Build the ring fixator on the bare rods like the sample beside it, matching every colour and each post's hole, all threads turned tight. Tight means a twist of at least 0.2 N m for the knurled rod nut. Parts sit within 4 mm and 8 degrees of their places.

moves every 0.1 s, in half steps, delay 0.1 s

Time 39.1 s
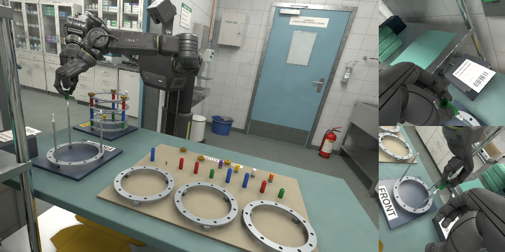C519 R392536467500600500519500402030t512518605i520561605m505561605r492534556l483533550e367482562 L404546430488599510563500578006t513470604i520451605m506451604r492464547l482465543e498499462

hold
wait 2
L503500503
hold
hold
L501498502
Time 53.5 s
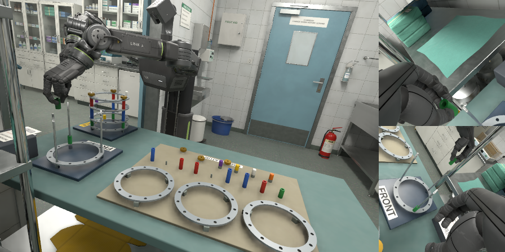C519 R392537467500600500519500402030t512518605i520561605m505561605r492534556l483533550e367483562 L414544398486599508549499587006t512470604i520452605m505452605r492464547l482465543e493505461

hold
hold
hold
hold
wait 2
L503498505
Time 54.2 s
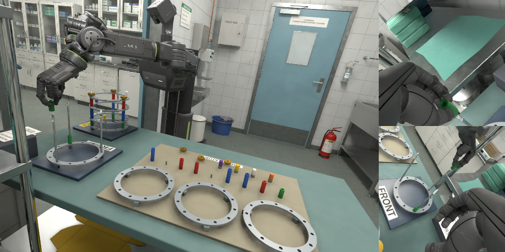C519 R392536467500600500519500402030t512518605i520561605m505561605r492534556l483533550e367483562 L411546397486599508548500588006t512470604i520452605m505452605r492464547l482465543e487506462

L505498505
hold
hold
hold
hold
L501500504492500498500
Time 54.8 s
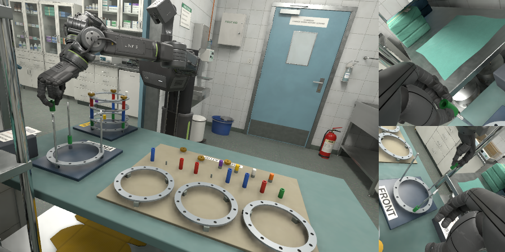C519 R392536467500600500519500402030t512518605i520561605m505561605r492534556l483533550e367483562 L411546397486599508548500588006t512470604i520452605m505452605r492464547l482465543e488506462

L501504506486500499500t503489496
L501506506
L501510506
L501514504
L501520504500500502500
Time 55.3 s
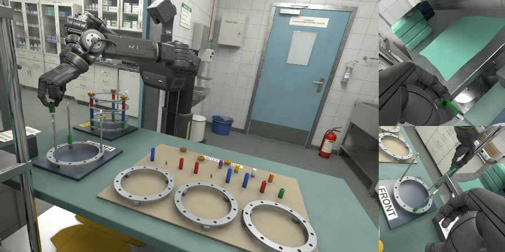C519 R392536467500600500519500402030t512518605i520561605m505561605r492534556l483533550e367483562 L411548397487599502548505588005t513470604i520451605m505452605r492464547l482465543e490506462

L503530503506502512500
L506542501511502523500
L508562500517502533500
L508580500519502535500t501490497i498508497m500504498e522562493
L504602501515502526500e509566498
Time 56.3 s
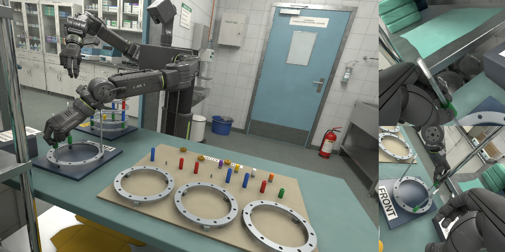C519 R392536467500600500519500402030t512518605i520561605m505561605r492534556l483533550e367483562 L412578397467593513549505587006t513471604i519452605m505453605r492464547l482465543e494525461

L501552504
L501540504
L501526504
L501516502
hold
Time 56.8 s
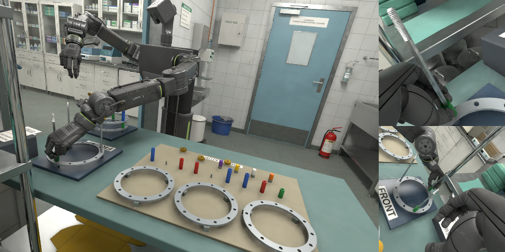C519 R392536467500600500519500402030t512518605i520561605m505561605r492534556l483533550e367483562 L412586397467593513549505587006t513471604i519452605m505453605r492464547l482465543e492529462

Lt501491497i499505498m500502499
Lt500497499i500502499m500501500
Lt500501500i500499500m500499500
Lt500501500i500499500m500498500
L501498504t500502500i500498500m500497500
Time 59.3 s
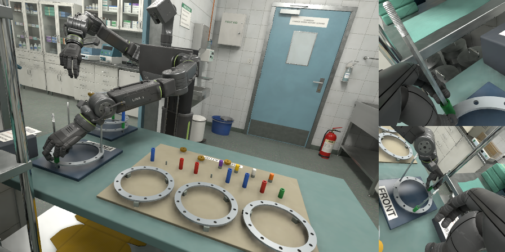C519 R392536467500600500519500402030t512518605i520561605m505561605r492534556l483533550e367483562 L412587397467593513549505587022t512478604i520443605m506443605r492466555l482467550e492530462

L550448489500494500500
L581438486500490500500
L611450489500484500500e603458489
L632468496502478499500
L643488502502472499500
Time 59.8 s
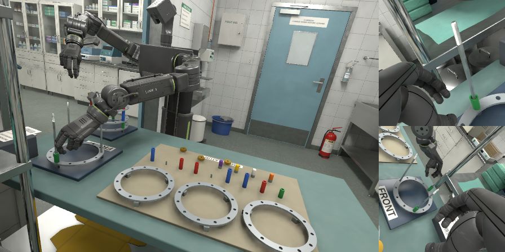C519 R392536467500600500519500402030t512518605i520561605m505561605r492534556l483533550e367483562 L428577394466593510541505591022t512478604i520443605m506443605r492466555l482467550e508522460

L649496506503470497500
L651500506503470497500
L651500506503470497500
L651502506503470497500
L649502506502468499500
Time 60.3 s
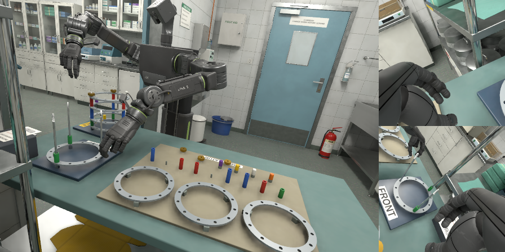C519 R392536467500600500519500402030t512518605i520561605m505561605r492534556l483533550e367483562 L458577394466594504522503598022t512478604i520443605m506443605r492466555l482467550e533519465

L649502506503468497500
L649500506503468497500
L649500506503470497500
L649500506503470497500
L649500504501470496500
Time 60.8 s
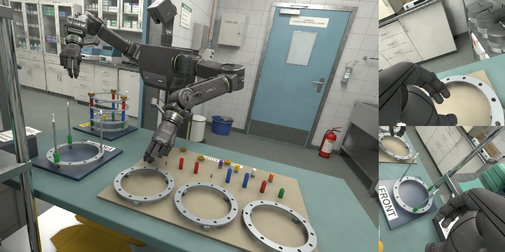C519 R392536467500600500519500402030t512518605i520561605m505561605r492534556l483533550e367483562 L488578394467594499500501600022t512478604i520443605m506443605r492466555l482467550e551519474

L647500503501470496500
L647500503500470498500
L647500505502470499500
L649502506503468497500
L649500504503468497500
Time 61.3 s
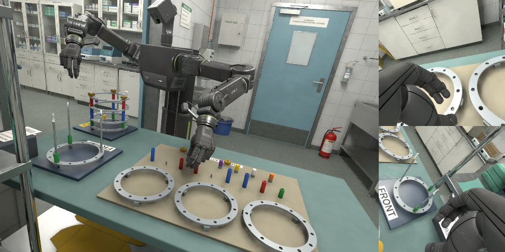C519 R392536467500600500519500402030t512518605i520561605m505561605r492534556l483533550e367483562 L515578394469595493481501598022t512478604i520443605m506443605r492466555l482467550e561519483

Re501504496 L649500504501468496500e534504541
L649500504501470496500
L649500506501470496500
L649500506503470497500
L647500505503468497500
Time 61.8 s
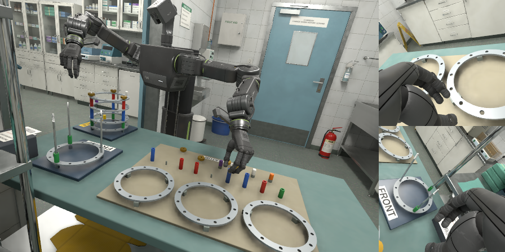C519 R392536467500600500519500402030t512518605i520561605m505561605r492534556l483533550e367483562 L545579394473596489461500592022t512478604i520443605m506443605r492466555l482467550e568519491

L647500503501468496500
L647500503501468496500
L645502503501470496500
L634514504500472498500
L616526504500476498500
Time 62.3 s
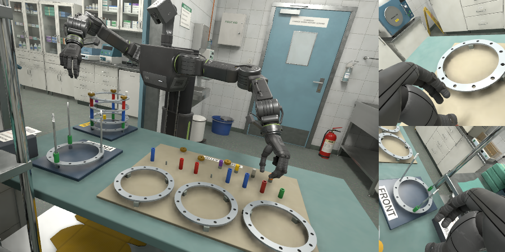C519 R392536467500600500519500402030t512518605i520561605m505561605r492534556l483533550e367483562 L577580395478596485440499580022t512478604i520443605m506443605r492466555l482467550e569519494

L582536502500482498500
L547538503
L520530503
L506516501499498498500
hold
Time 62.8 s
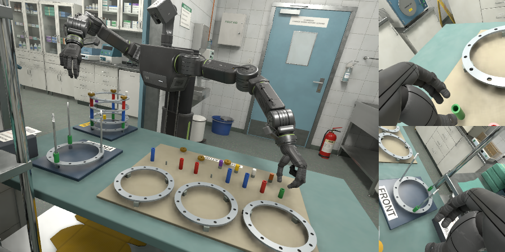C519 R392537467500600500519500402030t512518605i520561605m505561605r492534556l483533550e367483562 L588587394480596483434499575022t512478604i520443605m506443605r492466555l482467550e567520490

hold
L499498504
hold
hold
hold
L497496503
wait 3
L492506498
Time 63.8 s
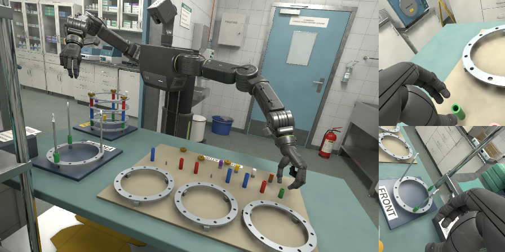C519 R392536467500600500519500402030t512518605i520561605m505561605r492534556l483533550e367483562 L588587394480596483434500575022t512478604i520443605m506443605r492466555l482467550e567520490

L487516495500500498500
L485524494
L490526498
L496522501
L499516504
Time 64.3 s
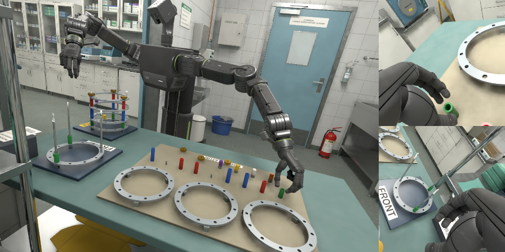C519 R392537467500600500519500402030t512518605i520561605m505561605r492534556l483533550e367483562 L586591393481597483434500575022t512478604i520443605m506443605r492466555l482467550e564521487

hold
hold
hold
Lt500497500i500502500m500502500
Lt500495500i500504500m500504500
Lt500495500i500504500
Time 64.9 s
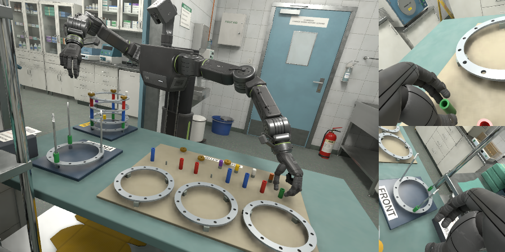C519 R392536467500600500519500402030t512518605i520561605m505561605r492534556l483533550e367483562 L586593393481597483434500575020t513477604i520444605m506444605r492466555l482467550e564521486

Lt500495500i500504500m500504500
Lt500496500i500504500m500504500
Lt500497500i500504500m500504500
Lt500497499i500501500m500501500
Lt501492497i499502499m499502499r500500499l501500499
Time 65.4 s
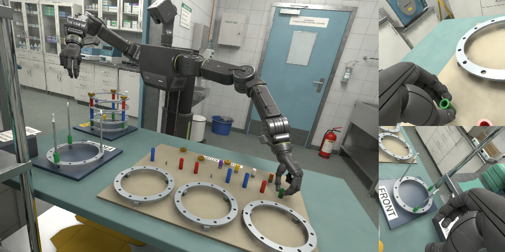C519 R392536467500600500519500402030t512518605i520561605m505561605r492534556l483533550e367483562 L586593393481597483434500575009t513472605i520450605m506450605r492466555l482467550e564521486

Lt501488496i499504498m499504498r500500497l501500498
Lt501490497
Li499506498m500505498l501500498
Lr500500498l501500498
Lr500500498
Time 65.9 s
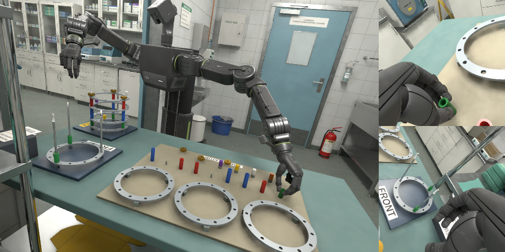C519 R392536467500600500519500402030t512518605i520561605m505561605r492534556l483533550e367483562 L586593393481597483434500575006t513469604i520450605m505450605r492466552l483467548e564521486

Lr500500498l500500498
hold
L497498503r500500498l500500498
hold
hold
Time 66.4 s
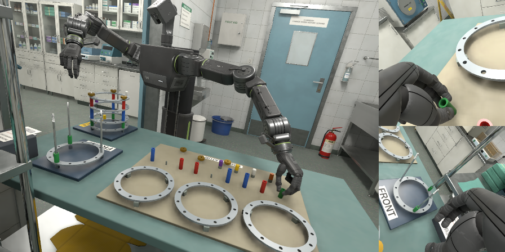C519 R392536467500600500519500402030t512518605i520561605m505561605r492534556l483533550e367483562 L586593393481597483434500575006t513469604i520450605m505450605r492467549l483467545e564521486

hold
L499482504t500491497r499499499l500499499
L497464503
L480436508500506500500
L457414510500512500500e532494546
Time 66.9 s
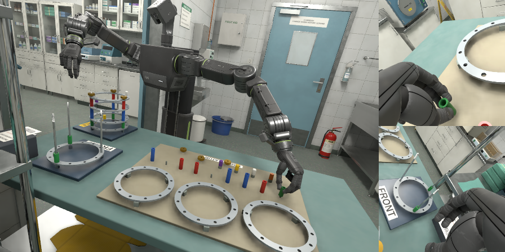C519 R392537467500600500519500402030t512518605i520561605m505561605r492534556l483533550e367483562 L586589393481597484435500576006t512469604i520450605m505450605r491466548l482466544e565520488

L424416517500520500500
L397430521499528498500m500505498r500499499l500499499
L377448525499534498500
L367456527499536498500
L362460528500536498500
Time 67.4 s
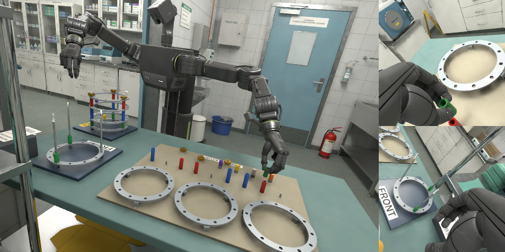C519 R392536467500600500519500402030t512518605i520561605m505561605r492534556l483533550e367483562 L566576397480597487449501586006t512469604i520451605m505450605r492465547l482465543e572519497

L360462529500538498500
L360464529500538498500
L360464529500538498500e492500490
L358464529502538499500e488502481
L358464527502538499500e484502474
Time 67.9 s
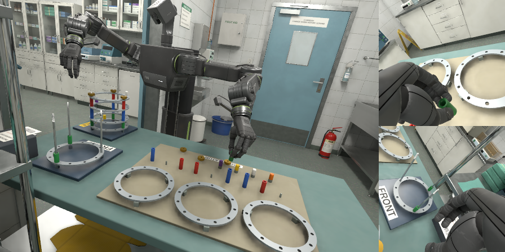C519 R392536467500600500519500402030t512518605i520561605m505561605r492534556l483533550e367483562 L541569401479597491470502595006t512469604i520451605m505450605r492465547l482465543e572519498

L358464529500538498500
L358464529500538498500
L360464529500538498500
L362464528500538498500
L362462528500538498500
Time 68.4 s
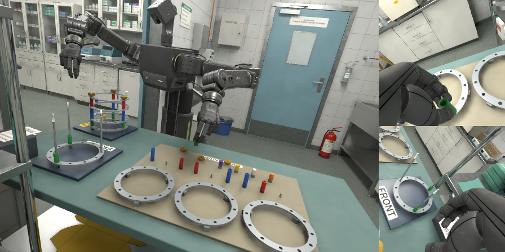C519 R392536467500600500519500402030t512518605i520561605m505561605r492534556l483533550e367483562 L510562407480598498498502600006t512469604i520451605m505450605r492465547l482465543e567518490

L362462528500538498500
L360462529500538498500
L360462527500538498500
L362462528500538498500t502491497m500506497r500499500
L362462528500536498500e427484442
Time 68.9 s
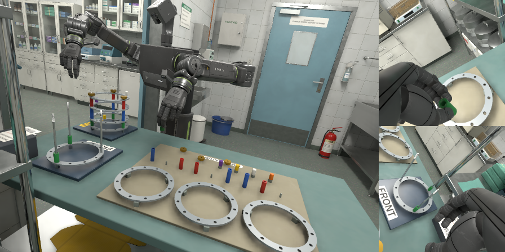C519 R392536467500600500519500402030t512518605i520561605m505561605r492534556l483533550e367483562 L485555411482598503522501598006t512469604i520451605m505450605r492465547l482465543e559517481

L362464530500536498500e421476443
L362462530500536498500e415476443
L362462528500538498500e408480446
L362462528499538498500e405478451
L364464528499536498500
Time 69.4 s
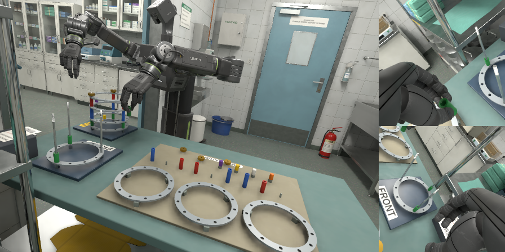C519 R392536467500600500519500402030t512518605i520561605m505561605r492534556l483533550e367483562 L455547416486599508549500587006t513469604i520451605m506450605r492464547l482465543e540512468

L372468528498534500500
L402488523500526500500
L437508516500516500500
L469514509500508500500
hold
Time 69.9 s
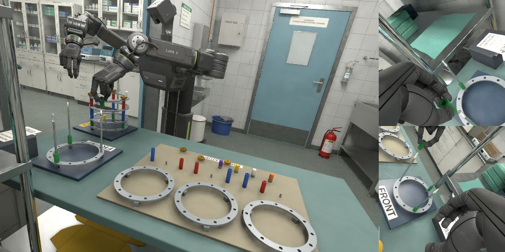C519 R392537467500600500519500402030t512518605i520561605m505561605r492534556l483533550e367483562 L436546420488599510562499578006t513469604i520451605m506450605r492464547l482465543e526510463

hold
hold
hold
L501502506494500507500
L504504507489500512500
L504506507
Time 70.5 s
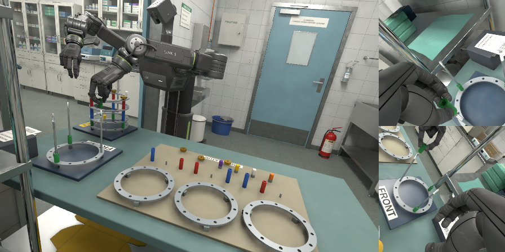C519 R392536467500600500519500402030t512518605i520561605m505561605r492534556l483533550e367483562 L436547420487599509563502578006t513469604i520451605m506450605r492464547l482465543e527511463

L505508505494500507500
L501514504
L499520504501500502500
L500530502506500510500
L502540500512502517500
